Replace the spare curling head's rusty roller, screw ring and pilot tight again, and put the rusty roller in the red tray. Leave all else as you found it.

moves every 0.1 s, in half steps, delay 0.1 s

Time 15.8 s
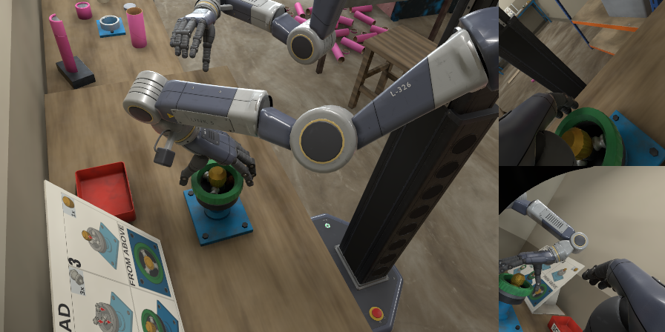C549 R482641453493565425476426438096t515488623i521606624m504606625r487607622l472604602e549631465 L496665381500600500400500494096t515521619i521386619m504385621r487384617l472388596e537604355

hold
hold
L504500501t500495503i500505503m500505503r500506503l500505504
L506498502t500487506i500512506m500512505r500514505l501511508
Li500512505m500513504
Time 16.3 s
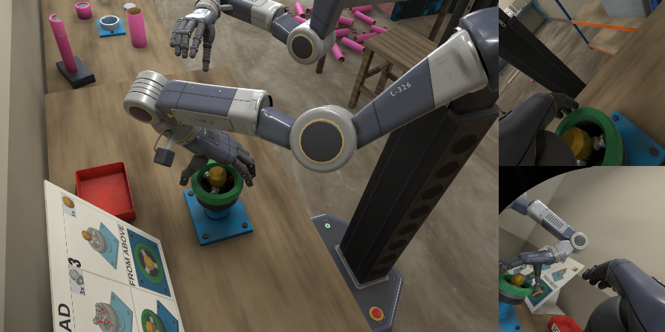C549 R482641453493565425476426438096t515488623i521606624m504606625r487607622l472604602e549631465 L496665381500600500400500494096t515519620i521388621m504387622r488387619l471390598e537604355

Lt500495501i500503501m500502500r500506502l500505504
L503500499t500481504i500508502m500501500
Lt501465504i499515503m500506500
L503500499502498501500t502457502i499521504m500511501
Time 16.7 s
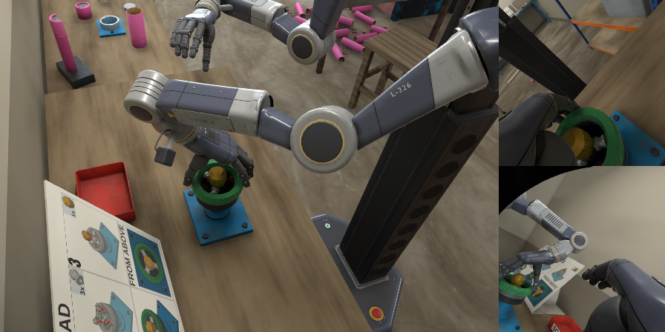C549 R482641453493565425476426438096t515488623i521606624m504606625r487607622l472604602e549631465 L496665382500600500400500494096t515513622i521393623m504393624r487396622l472399604e537605355

L504500499502494501500t502460502
L508500501500476500500i499523505m500512502r500501500
L508500501500454500500t503463502i498522505
L510500501500426500500t504464502i497521504
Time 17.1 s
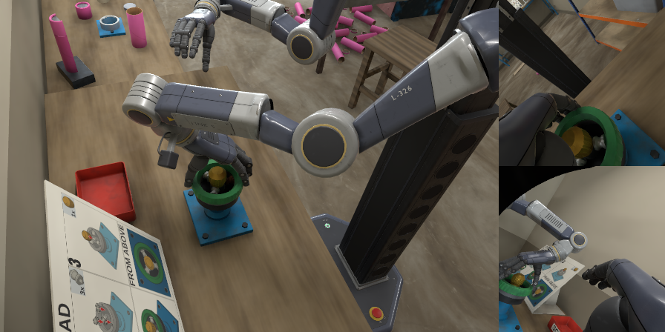C549 R482641453493565425476426438096t515488623i521606624m504606625r487607622l472604602e549631465 L496665381500600500402500482096t513510623i523393623m505393624r487396621l472399604e538605354

L509500503500402500500t505465502i497521504r500507501
L511500504503392499500
L511502504503390499500t501464502m500512501r501504501e582560475
L509502505501390498500t499462502i499522505r501499500
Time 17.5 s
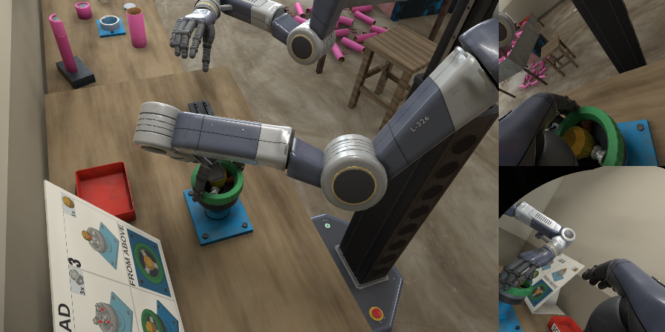C549 R482641453493565425476426438096t515488623i521606624m504606625r487607622l472604602e549631464 L496665382499600500437499423096t517511623i521393623m503393624r487398622l472399604e548615348

L509502505503390499500
L506502506503390499500t499461502r501502501
L504502508503390499500m501512501r501505501
L502502507502392501500
